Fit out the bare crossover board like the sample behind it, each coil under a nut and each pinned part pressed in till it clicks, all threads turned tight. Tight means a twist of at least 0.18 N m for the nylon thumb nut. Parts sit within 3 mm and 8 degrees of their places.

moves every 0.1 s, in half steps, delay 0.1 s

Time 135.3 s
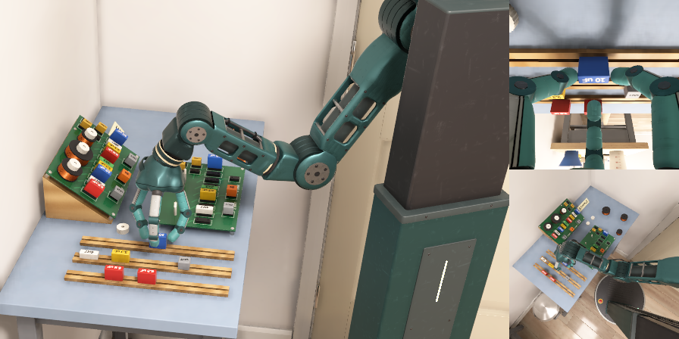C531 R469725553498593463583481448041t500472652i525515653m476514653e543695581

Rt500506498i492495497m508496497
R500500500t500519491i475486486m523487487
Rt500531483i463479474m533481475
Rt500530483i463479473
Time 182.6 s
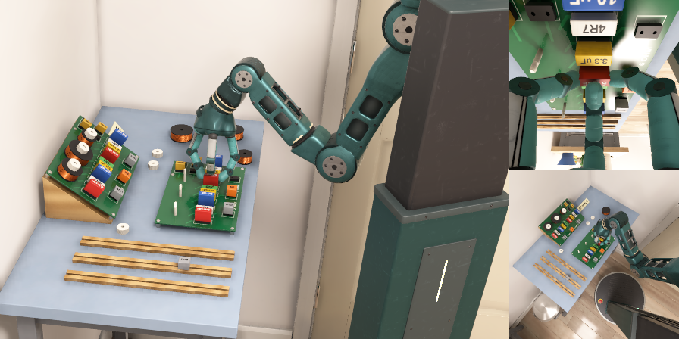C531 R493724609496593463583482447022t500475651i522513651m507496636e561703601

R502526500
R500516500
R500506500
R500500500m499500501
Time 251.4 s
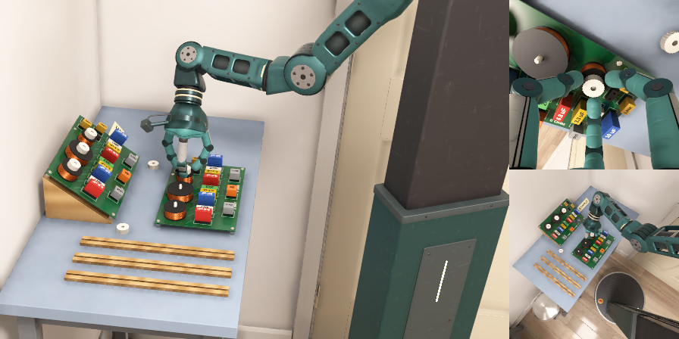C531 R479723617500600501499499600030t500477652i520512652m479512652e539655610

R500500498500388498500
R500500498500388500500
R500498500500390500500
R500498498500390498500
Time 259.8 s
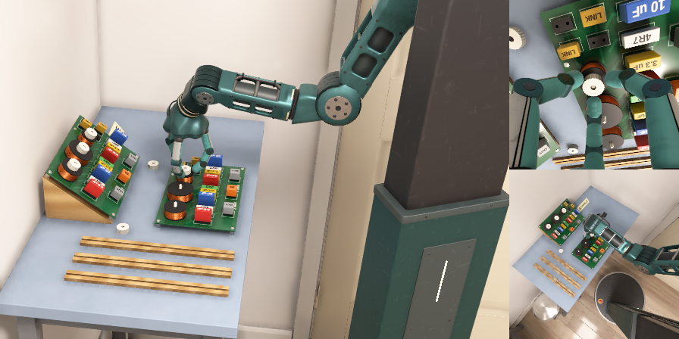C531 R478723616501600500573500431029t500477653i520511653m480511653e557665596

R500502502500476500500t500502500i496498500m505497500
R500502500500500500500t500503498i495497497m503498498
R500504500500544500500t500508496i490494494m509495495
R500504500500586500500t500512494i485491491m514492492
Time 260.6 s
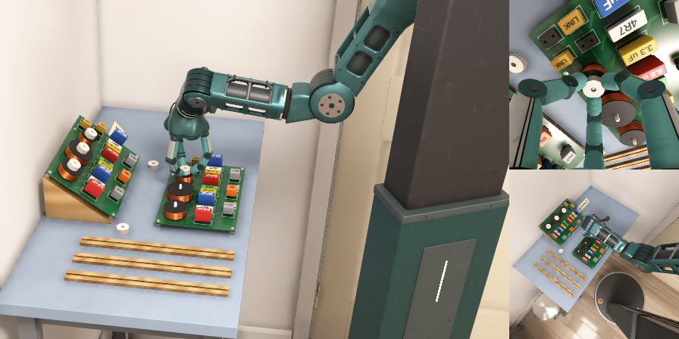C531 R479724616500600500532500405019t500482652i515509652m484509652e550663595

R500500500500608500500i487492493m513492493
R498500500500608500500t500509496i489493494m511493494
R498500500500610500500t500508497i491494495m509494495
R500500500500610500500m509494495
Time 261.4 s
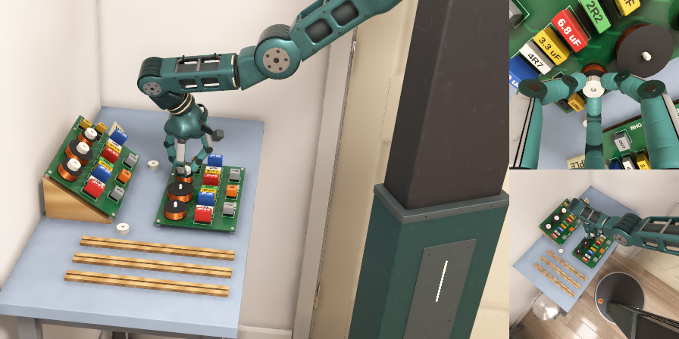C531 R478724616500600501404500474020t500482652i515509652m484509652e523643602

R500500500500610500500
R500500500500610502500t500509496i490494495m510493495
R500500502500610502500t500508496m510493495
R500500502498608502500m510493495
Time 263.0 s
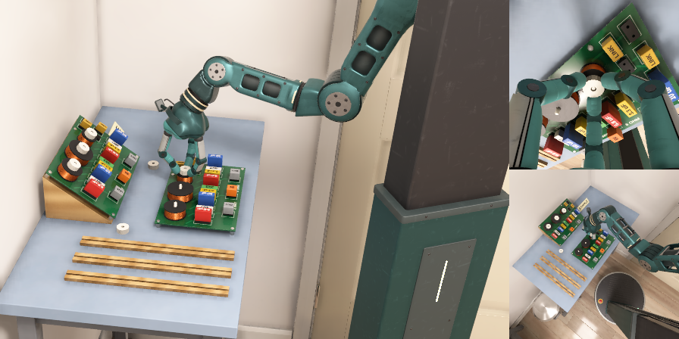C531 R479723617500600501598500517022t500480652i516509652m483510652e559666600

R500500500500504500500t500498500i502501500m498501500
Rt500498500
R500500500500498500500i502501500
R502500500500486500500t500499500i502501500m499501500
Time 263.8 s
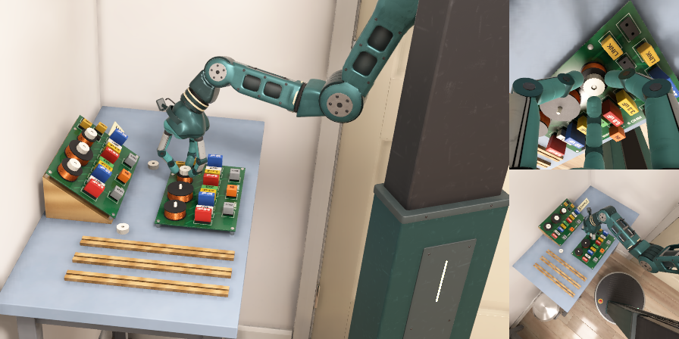C531 R479723616500600501595500531029t500477652i520512653m480511652e558666601

R498500502500394500500
R498500502500394500500m499500500
R498498500500394500500
R500498500500392498500
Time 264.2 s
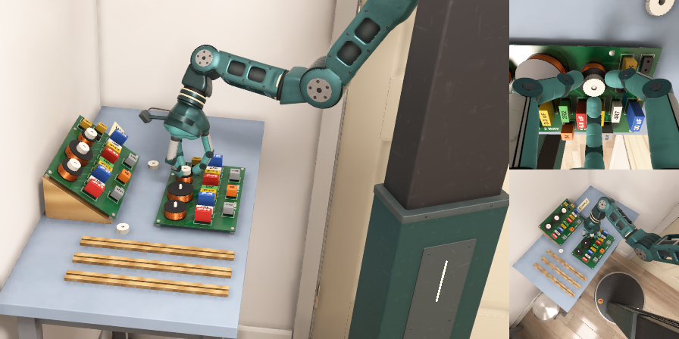C531 R479723616500600501546499589030t500477652i520512653m480511652e548661607

R500500500500394498500
R498500500500394498500
R498498500500394498500
R500498498500394500500
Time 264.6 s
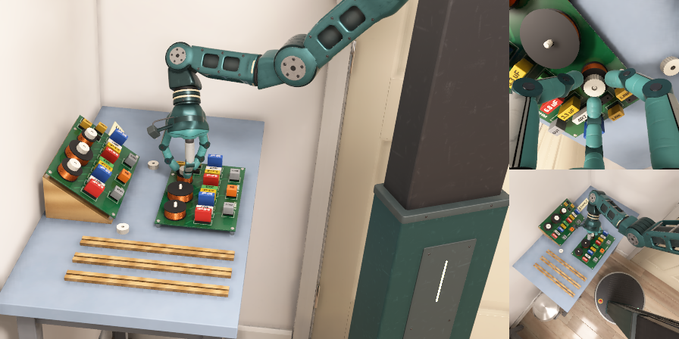C531 R479723617500600501469499595030t500477652i520512653m480512652e534651611

R500500498500394500500
R500500498500394500500
R500498498500394498500
R502500498502394498500
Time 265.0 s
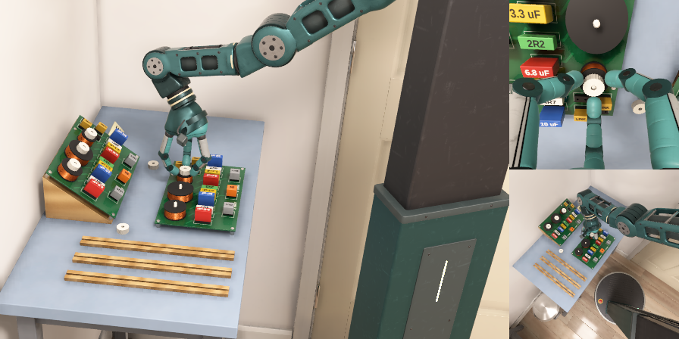C531 R478723617499600500410499544030t500477652i520512653m480512652e522641609

R500500500502394500500
R502500500500394500500
R500498500500394500500
R502500500502394500500
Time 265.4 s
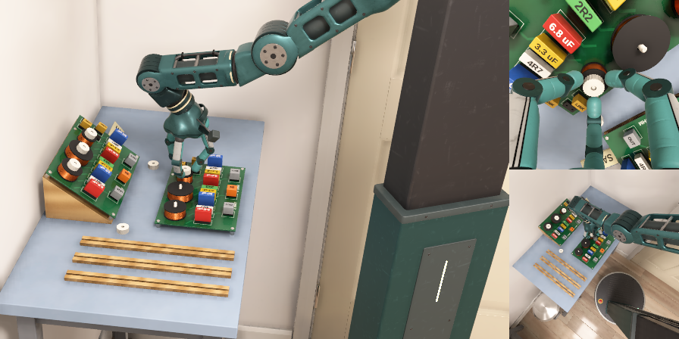C531 R478723616500600500406500467030t500477652i520512653m480512652e524644601

R502502500502394500500
R502502500502394500500
R502500500502394500500
R502500500500394498500
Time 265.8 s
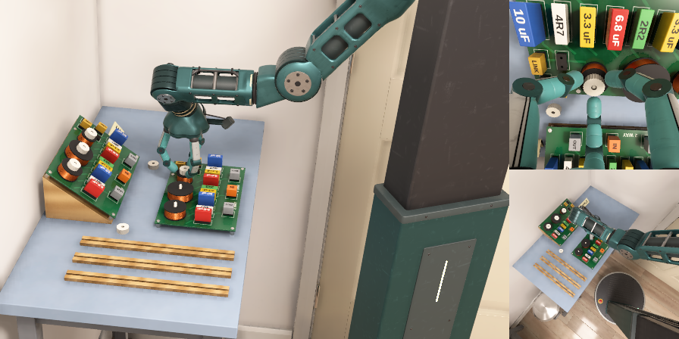C531 R478723616500600500457500410030t500477652i520512653m480512652e536655596

R502500500500394498500
R502500500500394500500
R502500500500398500500t500501500i498499500m502499500
R500502502500420502500t500504500i495497500m504498500
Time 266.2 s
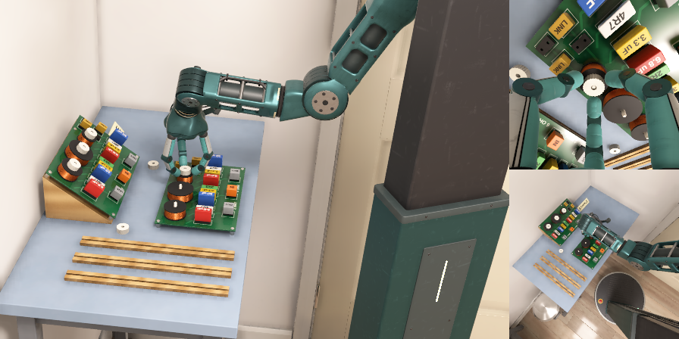C531 R478723616501600500535500406030t500477652i520512653m480512652e550663595

R500504502500448502500
R500502500500474500500t500504500i495497500m504498500
R500502500500496500500t500499500i499499499m501500500
R500502500500538500500t500507497i490494494m509495495
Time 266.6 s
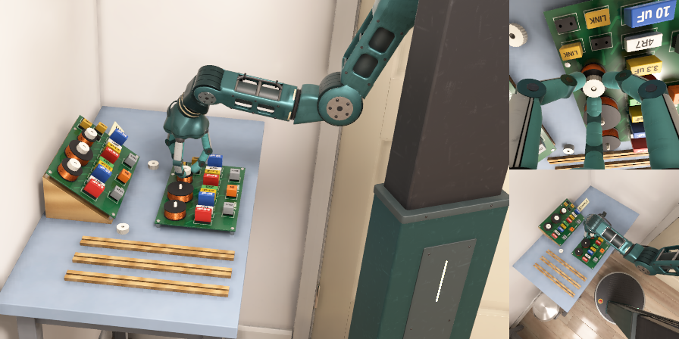C531 R479723616500600501571500429023t500480652i517510653m482510653e556665596

R500502500500580500500t500513494i482489489m518490490
R498500500500600500500t500519490i475486484m525486484
R498500500500604500500t500519490i474485483m525485483
R498500500500606500500
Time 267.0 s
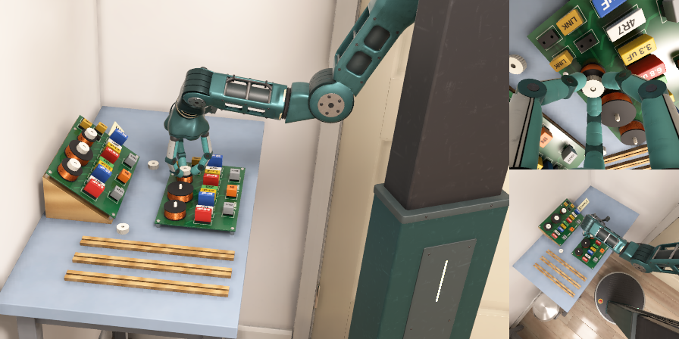C531 R479724616500600500531500405022t500481652i516509653m483510653e550663595

R498500500502606500500
R498500500502606500500
R498500500500604500500
R500500502500604500500
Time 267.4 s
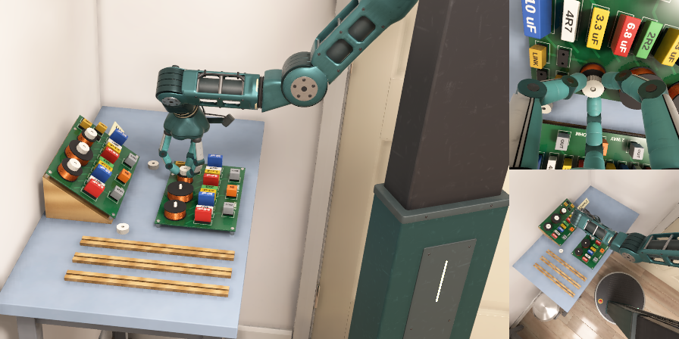C531 R479724616500600500455500411022t500482651i516509652m483510653e535654596

R500500502500604500500
R500500502500606500500
R500500502500606500500
R500500502500606498500
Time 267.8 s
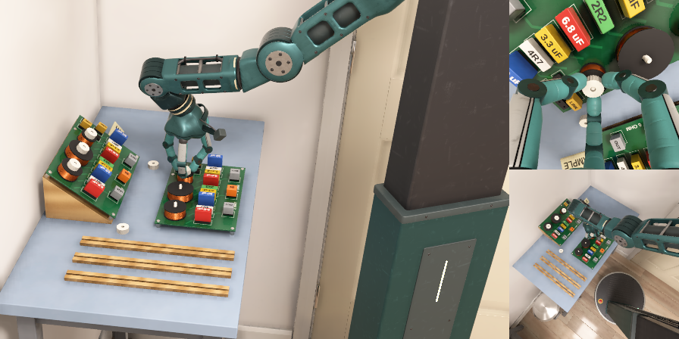C531 R478724616499600501405499468022t500482651i516509652m483510653e524644601

R500500502498606498500
R502500502498606500500
R502500502500606500500
R502500502500606500500
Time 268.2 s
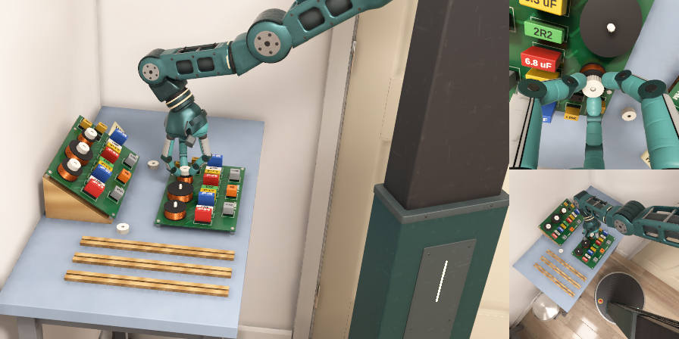C531 R478724616500600501410499543022t500482651i516509652m483510653e521640609

R502500500498606500500
R502500500498606502500
R502500500498606502500
R502500500498606502500
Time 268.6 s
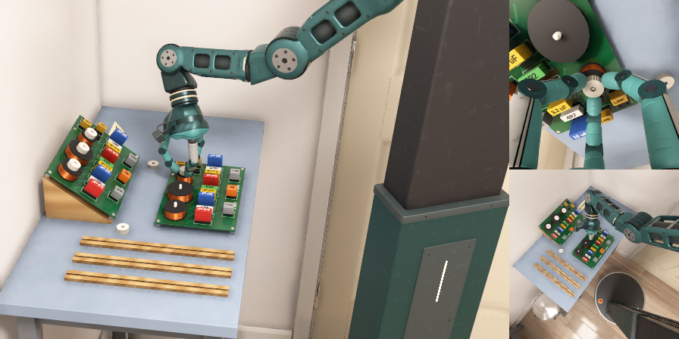C531 R478724617500600501466499594022t500482651i516509652m483510653e533650611

R502500500498606502500
R500500500498608502500
R500500498498608500500
R500500500498608502500m521488487
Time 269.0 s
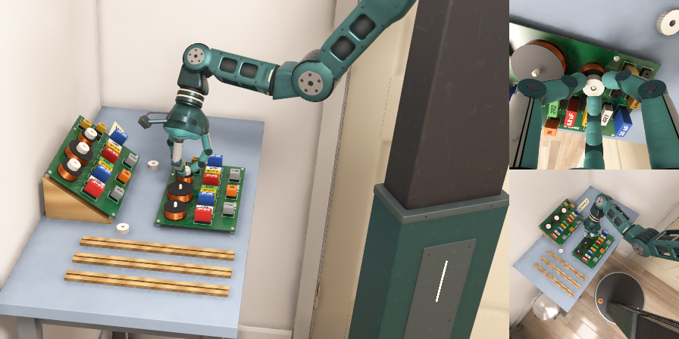C531 R479724617500600501541499591020t500482651i517510653m485508651e547660608

R498500500500606502500
R500500498500606500500
R500500498498600502500
R498500500498568502500
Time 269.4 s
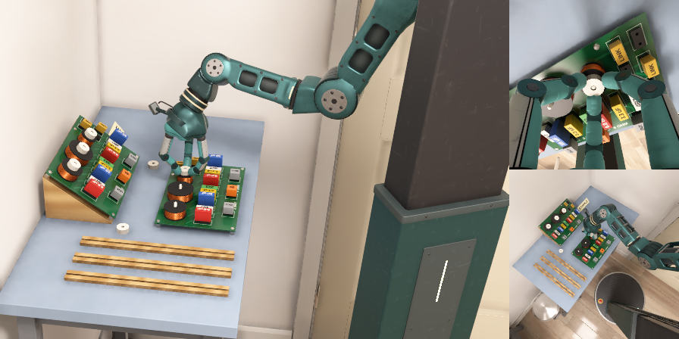C531 R479724616501600501593499536020t500481651i517510653m486508651e557665601

hold
Rt500519490i474484482
R498500500
Rt500515492i478486486m517490490
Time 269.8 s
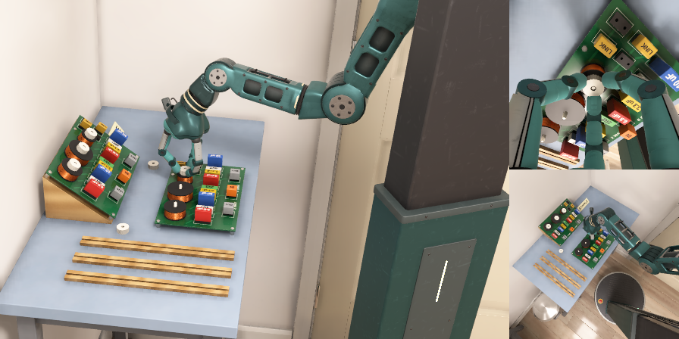C531 R479724616500600501600500507020t500482651i517510653m486508651e560666599

Rt500506498i491495496m507496497
Rt500499500i501500500m499500500
Rt500499500i501501500
Rt500498500i502501500m499501500
Rt500498500i502501500m499501500
Ri502501500
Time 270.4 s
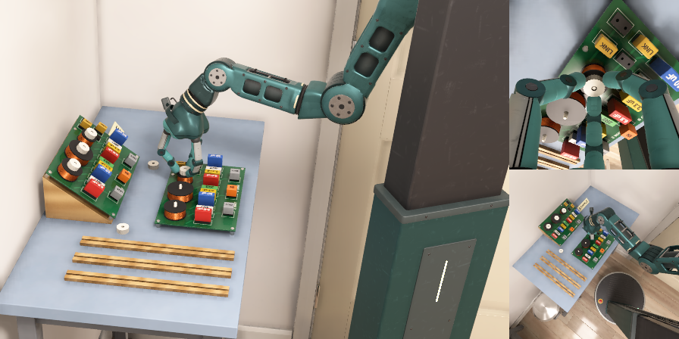C531 R478724616500600501600500507024t500480652i518510653m483510652e560666599

Rt500500499
Rt500501500m500500499
R500498500500486500500
R500496500500468500500
R502498500500444500500
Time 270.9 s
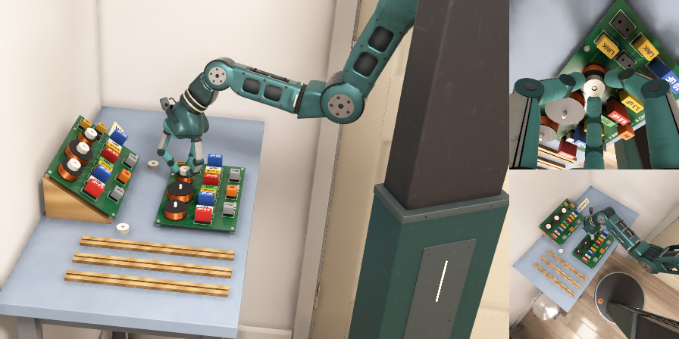C531 R478723616500600501599500514026t500479652i520511653m482510651e559666600

R502500500500420498500
R500500500500406500500t500499500i501501500
R498500502500404500500
R498500502500404500500m499501501
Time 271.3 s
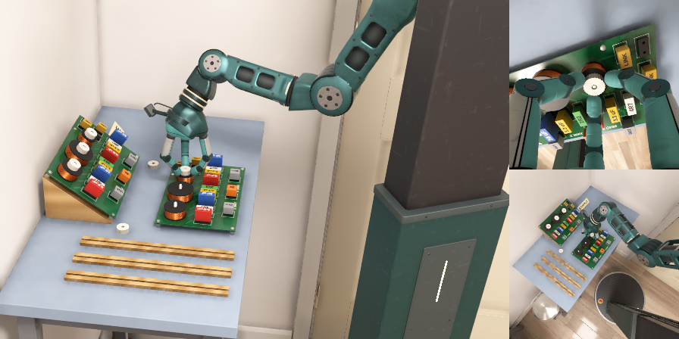C531 R479723616500600501574499567026t500479652i520512653m483510651e555664604

R498498500500406500500t500499500m498501501
R500500500500406498500t500499500i500500499m498501501
R500500500500404498500t500498501m498501501
R498498500500404498500
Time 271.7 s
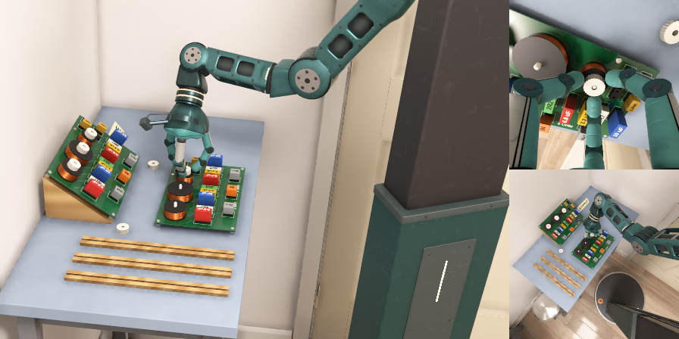C531 R479723616500600501512499599029t500478652i520512653m481511652e543658609

R498498500500410498500t500501501i498499500m501500501
R500500500500442500500t500505500i496498500m504498500
R500504498500478500500t500506500
R500504498500496500500t500506500i496497500m505497500
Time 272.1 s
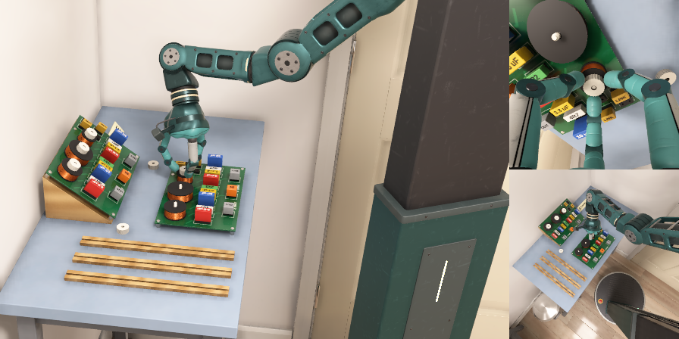C531 R479724616500600501460499592025t500480653i518511652m482510653e532650611

R500500500500504500500t500503499i497498499m504498499
R500500502500540500500t500510495i487493493m514492493
R498502502500580500500t500515491i480488487m520488487
R500502500500598502500t500510495i487492493m514492492
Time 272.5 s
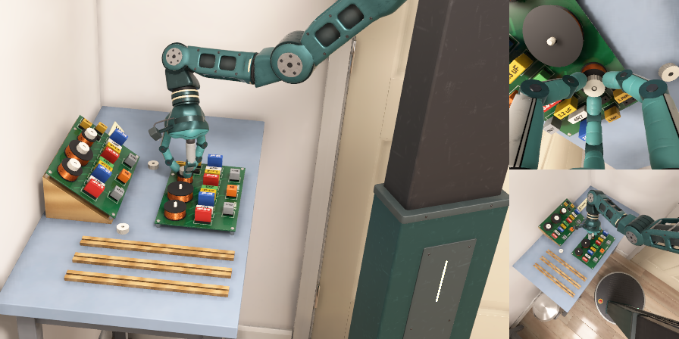C531 R478724617500600501479499598022t500482653i517510653m483510653e534651611

R500500500500604502500t500514493i482490490m518489489
R500500500498604502500t500518491i478487486m522487486
R498500500498604502500t500520489i474485483m524486483
R498500500500604502500
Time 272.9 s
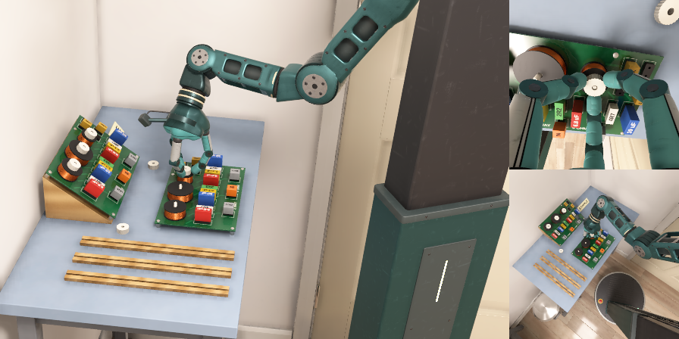C531 R479724616500600501551499586022t500482652i518510653m484509653e547660607

R498500502500604502500
R498500502500606502500
R498500502500602502500
R498500502500566502500
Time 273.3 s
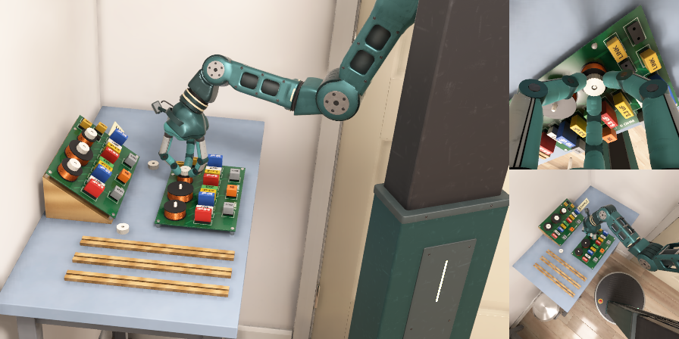C531 R479724616501600500596499527022t500482652i518511653m484509652e558665601

R499500504500528502500
hold
hold
Rt500515493i479488487m518490489
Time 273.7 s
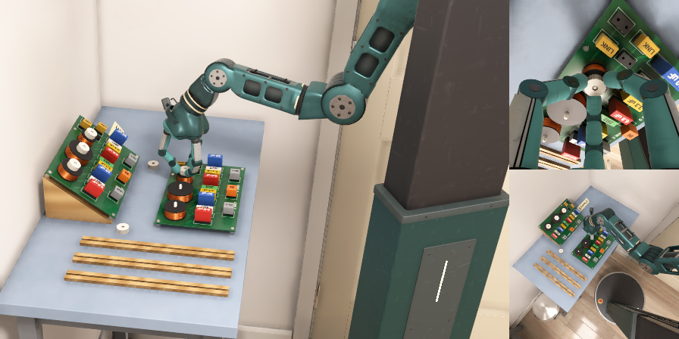C531 R478724616500600501600500506020t500483651i518510653m486508651e560666599

Rt500506498i491495496m507496497
Rt500499500i501500500m499500500
Rt500499500i501501500
Rt500498500i502501500m499501500
Rt500498499i503502500m499501499
Rt500496500i504503500m497502500
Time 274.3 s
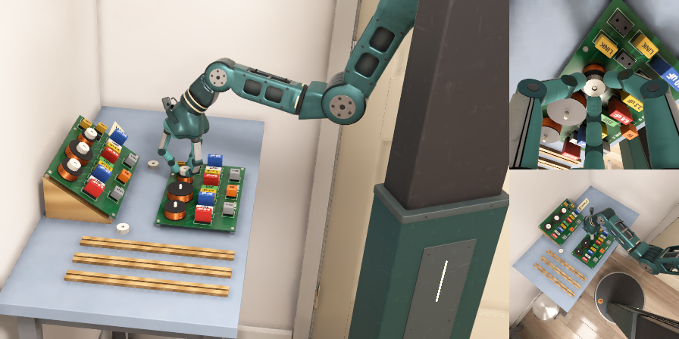C531 R478723616499600501600501506024t500481652i519511653m483510652e560666599

Rt500495500m495503500
Ri502501500m495503501
Rm497502501
hold
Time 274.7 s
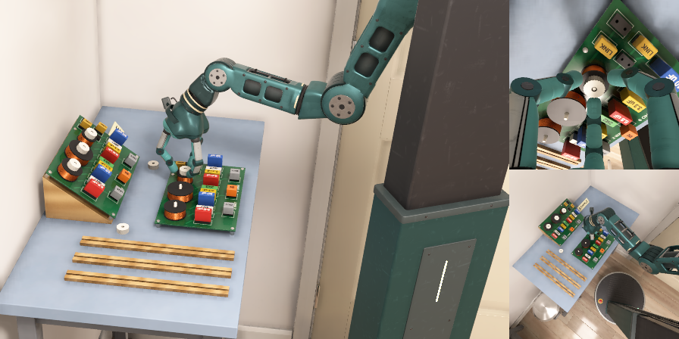C531 R478724617500600501600500506033t500476652i523513653m479512652e560666599

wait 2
R502498500t500499500
R502494500
R500482500
R500468498500498500500t500501500i499499499m501499500
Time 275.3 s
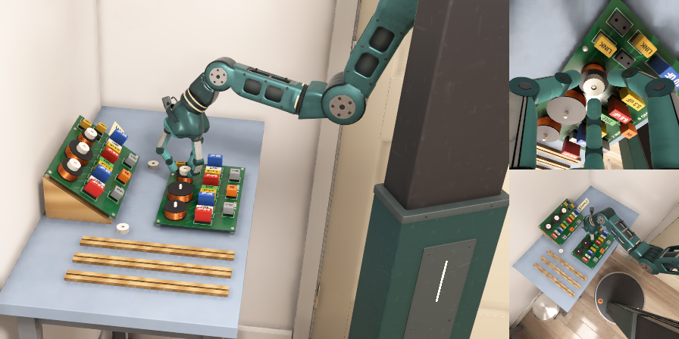C531 R479723616500600501600500506036t500474652i523513653m478513652e560666599

R497466494500478500500t500502500i495497498m504498499
R492472487500456500500t500500501i499499500m501500500
R487484482500434498500t500502500i496497499m504498499
R486494478500418498500t500500501i501501500m499501500
